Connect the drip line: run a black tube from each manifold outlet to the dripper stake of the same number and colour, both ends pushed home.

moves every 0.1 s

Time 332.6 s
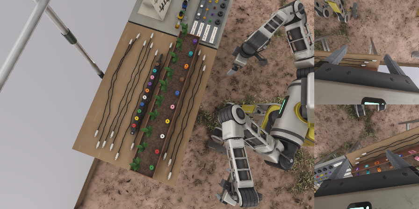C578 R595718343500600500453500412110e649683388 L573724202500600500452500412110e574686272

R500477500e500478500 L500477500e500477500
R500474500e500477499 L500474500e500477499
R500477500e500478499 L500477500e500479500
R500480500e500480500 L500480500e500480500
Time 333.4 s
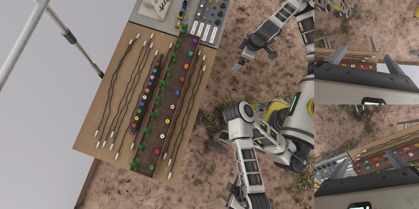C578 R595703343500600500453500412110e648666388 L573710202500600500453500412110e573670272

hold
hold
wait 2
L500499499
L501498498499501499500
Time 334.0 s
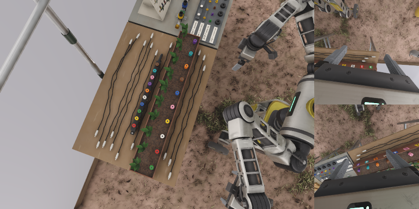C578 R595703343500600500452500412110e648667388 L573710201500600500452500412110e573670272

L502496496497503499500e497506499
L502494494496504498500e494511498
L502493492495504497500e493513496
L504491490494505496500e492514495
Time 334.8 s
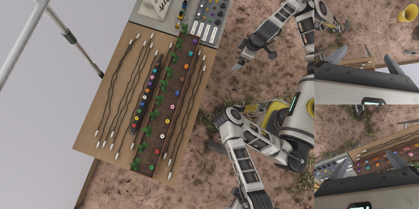C578 R595703343500600500452500412110e648667388 L577701193512597480439491421110e567682267

L517474482486504486500e487525481
L523467481484501483500e486527476
L531460482482497479500e486527469
L537453486481492476500e487525464
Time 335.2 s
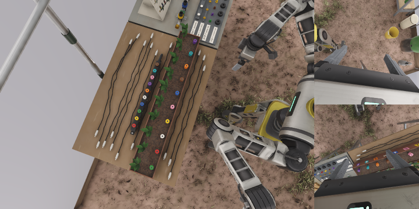C578 R595703343500600500453500412110e648667388 L587686185535584457435489425110e561693257

L540447493481487475500e489521461
L541443504482483474500e491519457
L540439516482479473500e494516455
L534438530483476472500e497515453
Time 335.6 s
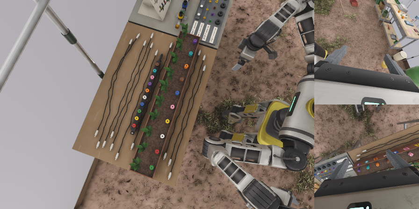C578 R595703343500600500452500412110e648667388 L605661187573549452450489414110e557701238

L525439544484473471500e501514451
L513445556485469472500e505515448
L499455564487467474500e509513447
L486469567488466477500e513512448
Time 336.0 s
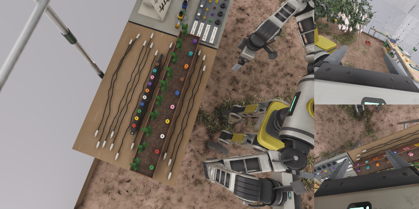C578 R595703343500600500452500412110e649667388 L611638210599505485486482403110e558707217

L475486563488466481500e518511447
L470505551488469486500e524513446
L473519535488475492500e528508447
L482527521488481497500e530504452
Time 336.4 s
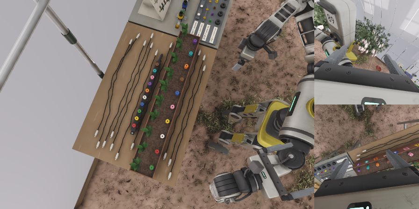C578 R595703343500600500452500412110e649667388 L599638233594485531524464410110e568712194

L491529512487487499500e530500458
L497528507487492501500e527494465
L501527505486495502500e525489470
L503525504486497502500e524485473
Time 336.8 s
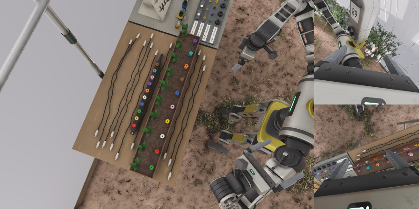C578 R595703343500600500453500412110e649667388 L597651237588493546536447423110e580710178

L504524504486499502500e522480476
L505522505485500501500e519477480
L506521505485502501500e516473485
L506519504485504501500e513471488
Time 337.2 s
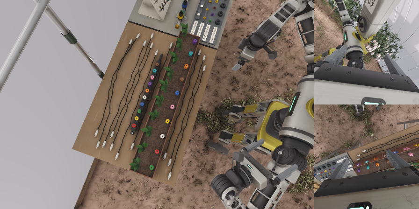C578 R595703343500600500453500412110e648667388 L599661239588505546537432437110e589700169

L506518504486505500500e509472493
L507516504486505500500e508473496
L507514503487506500500e505473498
L507513502488507499500e501474502
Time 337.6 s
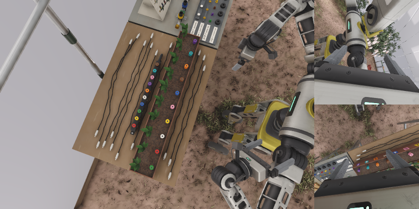C578 R595703343500600500452500412110e648667388 L602668240592514537532420450110e592688167

L506512502489508498500e499475504
L506510502490508498500e497478506
L506509502491507498500e496481507
L505508501492507498500e495485507
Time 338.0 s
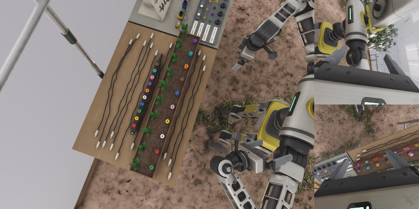C578 R595703343500600500452500412110e648667388 L605673241596516523524412460110e591678169

L504506501493506498500e495487507
L503505501494506497500
L503504500495505498500
L503504500496504498500
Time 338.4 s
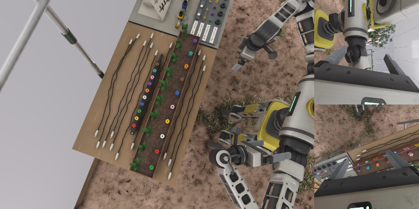C578 R595703343500600500452500412110e648667388 L606675241598514513517407467110e589672172

L502503500497503499500
L501502500498502499500
hold
hold
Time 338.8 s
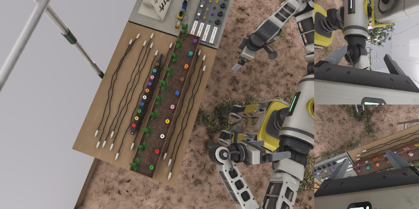C578 R595703343500600500452500412110e648667388 L607676241599513509515406469110e588670173

hold
hold
L499501500
L499502500500499501500
L498503499500498502500
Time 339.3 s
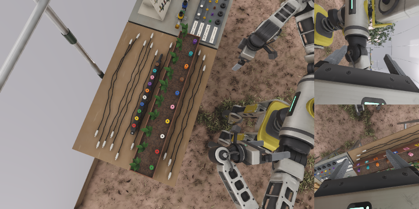C578 R595703343500600500452500412110e648667388 L607677241599514510516406469110e588671173

L496505498501497503500
L495506498501496504500e504504496
L494508498501496504500e505504495
L494509498501495505500e505506495
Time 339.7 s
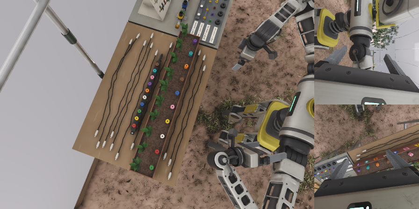C578 R595703343500600500452500412110e648667388 L604680240597519516523408469110e590673171

L492510498501494506500e506507494
L491512498501494506500e505510494
L490513498501494506500e505512493
L488514498502493506500e504512495
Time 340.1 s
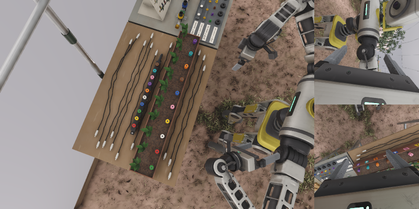C578 R595703343500600500452500412110e649667388 L600685240593527526535411470110e592678168

L487515499502493506500e504515494
L487517499501494507500e501518496
L486518500501494507500e501516497
L485518502502494507500e500515498
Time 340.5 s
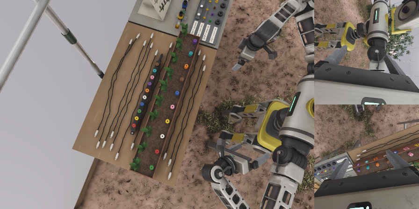C578 R595703343500600500452500412110e648667388 L594693239586535536546416472110e593685166

L484519504501495507500e496519500
L483520505501496508500e493518502
L482520507501496508500e494518504
L482520509500496508500e490518505
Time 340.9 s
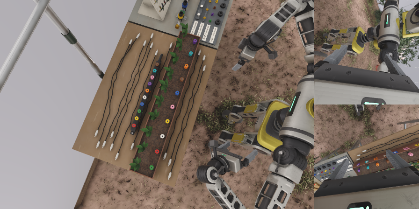C578 R595703343500600500453500412110e648667388 L586702242579545542557422474110e591693167

L482520511499497509500e487517508
L481519514499498509500e486511509
L481518515498499510500e485508511
L481517516497500511500e484505512
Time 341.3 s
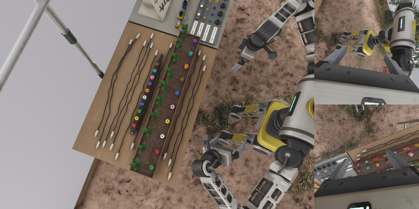C578 R595703343500600500452500412110e649667388 L578710248571557542569431477110e585699171

L480516517497500511500e483503514
L480514518496500512500e483500515
L480512518495500512500e482497517
L479511517495500513500e483493517
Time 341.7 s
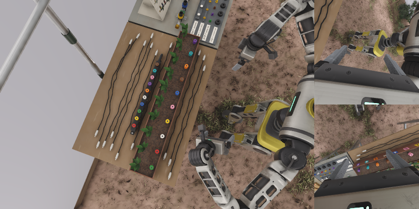C578 R595703343500600500452500412110e648667388 L569716256560571538580443481110e577699178

L479509516494501514500e485491515
L479507515494501515500e486488515
Re500500500 L478505514493500515500e487485515
Re500500500 L477502512493500515500e489483515
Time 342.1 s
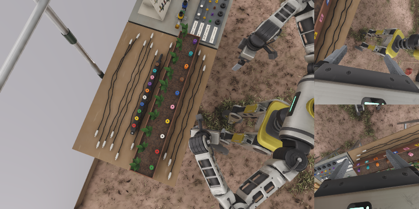C578 R595703343500600500452500412110e648667388 L559719263542586529591460485110e570694186

L477500510493500515500e491481514
L477498508493500515500e492481514
L477496506493500515500e494482512
L478495504494499514500e497481509
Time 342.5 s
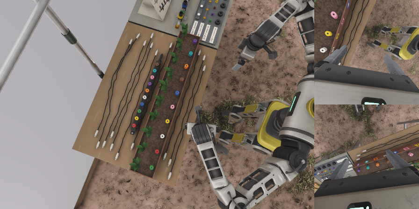C578 R595703343500600500453500412110e648667388 L549718266521596519597481488110e567686192

L479493502494499514500e498481509
L480491501494499513500e499482508
L481491500494499512500e499484508
L482491499495499511500e501484506
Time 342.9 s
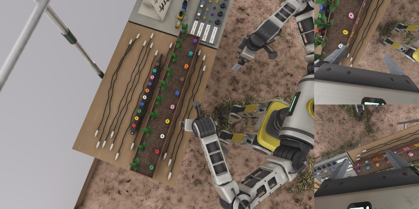C578 R595703343500600500452500412110e648667388 L540714266502599511600499491110e566678196

L485491499496498510500e502485504
L488491499496498509500e501489504
L490493498496499507500e501490504
L491494498497500505500e502492502
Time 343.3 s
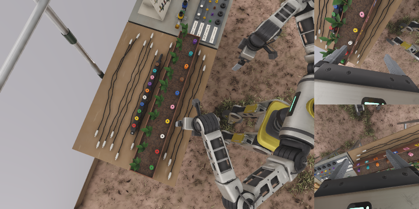C578 R595703343500600500453500412110e648667388 L535711266490599505599510492110e567672198

L494495499499500504500e502493501
L497498499e501497500
L499499500
hold
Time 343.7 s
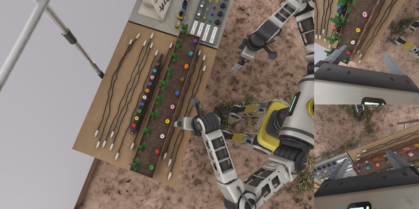C578 R595703343500600500452500412110e648667388 L533709265487599505599513492110e567670198

hold
hold
B501500502
B503500511
B506500523
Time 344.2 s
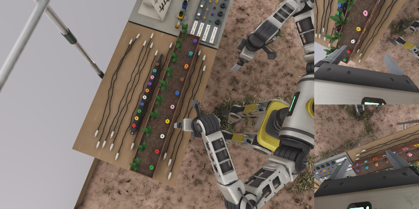C578 R593703342500600500454500411110e647667388 L533709263487599504599513495110e568670197

L499501499 B510500536
R499500499 L499501498499499500500 B513501547
B516501556
R499500499 L500500499500500500500 B518501564
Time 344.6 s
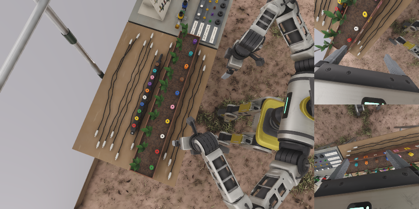C578 R578703332500600500469500405110e626667386 L530710245487599501599513510110e574670186

B519501570
B520501573
B520501574
B520502573
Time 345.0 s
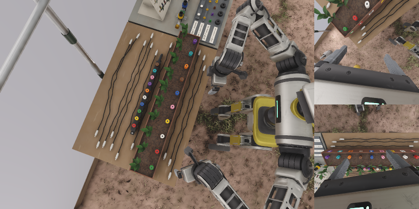C578 R558703314500600500491500400110e594667378 L532710218487599499594513532110e588670171

B519502570
B518501565
B516501558
B513501548
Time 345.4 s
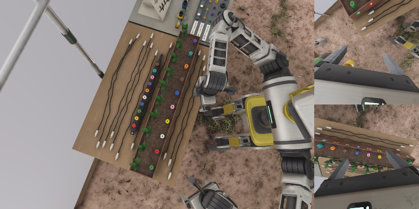C578 R545703294500600500510500401110e566667363 L538710195487599496586513550110e603670160

B510500537
B507500525
B503500512
R500500502 L499500502 B503500499
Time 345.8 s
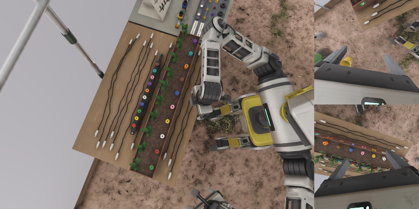C578 R542703288500600500516500401110e556667356 L541710188488599495583513555110e610670156

B510500484
B522499470
B532499456
R497502501 L496501501 B540498445
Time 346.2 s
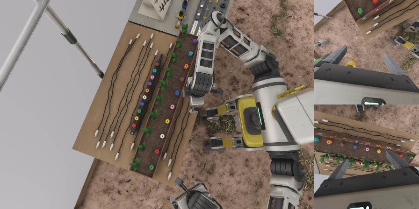C578 R533703297500600500506500400110e555667362 L522710199487599497588513546110e591670159

B546498437
B549497432
L499501501500501500500 B550497430
B549497431
